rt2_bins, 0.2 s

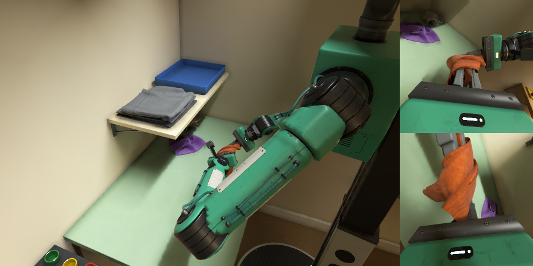R 452 -66 193, 61 43 -67, 75 -4 66, 7. L 424 10 232, 25 -90 -34, -84 -38 38, 13. Base. Camera 63 836 953, 43 -71 -56, -85 -53 2

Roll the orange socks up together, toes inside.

0 128 128 128 128 128 128 244 126 133 130 132 115 123 225 128 128 128
